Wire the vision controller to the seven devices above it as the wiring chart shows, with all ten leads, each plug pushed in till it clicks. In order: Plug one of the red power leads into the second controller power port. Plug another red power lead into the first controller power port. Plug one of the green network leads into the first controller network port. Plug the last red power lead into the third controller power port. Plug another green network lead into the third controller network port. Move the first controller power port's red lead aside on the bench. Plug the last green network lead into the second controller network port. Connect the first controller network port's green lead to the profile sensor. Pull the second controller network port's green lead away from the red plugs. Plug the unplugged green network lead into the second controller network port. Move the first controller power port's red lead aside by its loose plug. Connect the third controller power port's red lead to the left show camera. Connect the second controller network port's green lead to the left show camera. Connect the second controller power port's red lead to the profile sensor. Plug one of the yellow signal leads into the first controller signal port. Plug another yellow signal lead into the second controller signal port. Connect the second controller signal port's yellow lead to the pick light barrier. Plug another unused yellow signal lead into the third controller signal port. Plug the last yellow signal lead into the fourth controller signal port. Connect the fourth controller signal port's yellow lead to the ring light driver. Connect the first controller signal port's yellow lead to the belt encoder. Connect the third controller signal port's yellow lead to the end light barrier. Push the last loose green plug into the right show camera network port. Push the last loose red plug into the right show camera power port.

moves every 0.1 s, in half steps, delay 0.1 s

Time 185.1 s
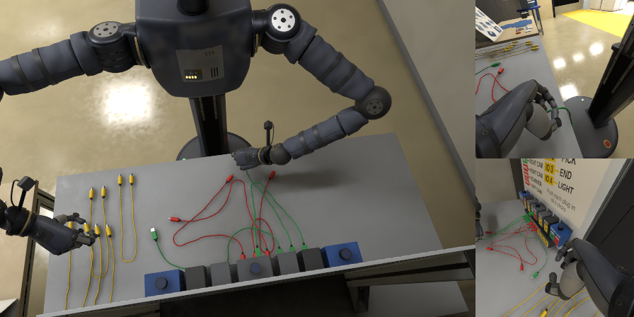C566 R403704293532588534573500431014t517526606i518568607m506543574r490540566l478540559e345652366 L507766376491588546598499520000t518462606i519449608m506455563r490458556l478459552e597678373

hold
L503498500t501494497
L508488504501504502500
L516476508501508502500
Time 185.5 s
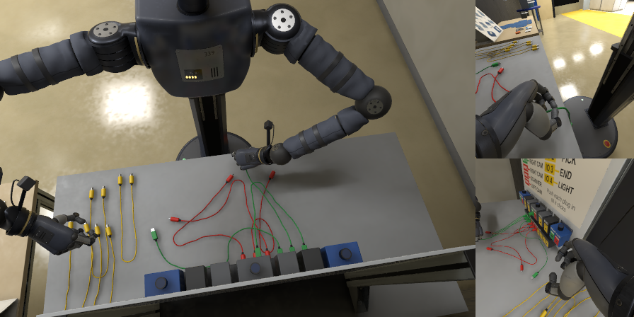C566 R403704293532588534573500431014t517526606i518568607m506543574r490540566l478540559e345652366 L508765376491588546598500519000t518462606i519449608m506455563r490457556l478459551e598677374

L527462513501510502500i501507496
L535450517500510500500t500493497
L539442519500512500500
L543440518500516500500t501492496i502508495
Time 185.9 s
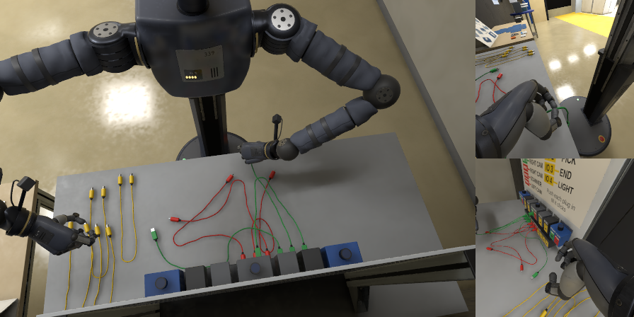C566 R403704293532588534573500431014t517526606i518568607m506543574r490540566l478540559e345652366 L515755380495588547599500511000t518462606i519449608m506455563r490457556l478459551e604671381

L545438517500518500500e526456538
L543438515500518500500
L544438513499518498500
L544438513499520498500
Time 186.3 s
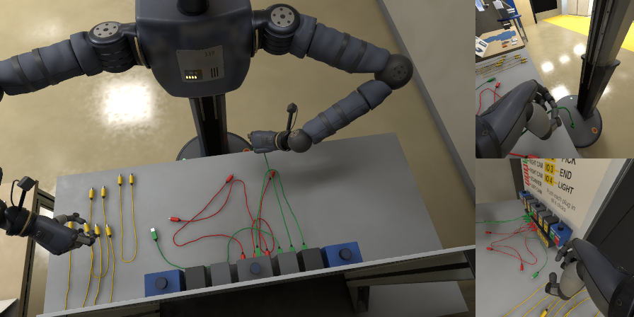C566 R403704293532588534573500431014t517526606i518568607m506543574r490540566l478540559e345652366 L525741382501589545600500498000t518462606i519449608m506455563r490457556l478459551e610662391

L545440511500522500500
L548440512500524500500
L551444509500528500500
L556452506500532500500t502490495
